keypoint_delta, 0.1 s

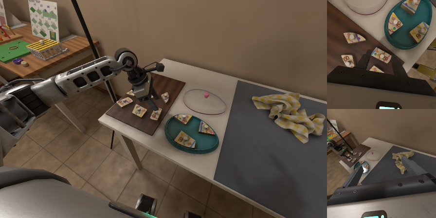R 471 92 78, -25 44 86, 96 0 27, 110. L -33 389 372, 41 91 -1, -3 0 -100, 56. Base. Head 17 49. Camera 477, 0 76 65, 100 0 0

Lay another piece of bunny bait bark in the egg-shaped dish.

R500500500 L465495523465511497474511496 B500500500 E500500
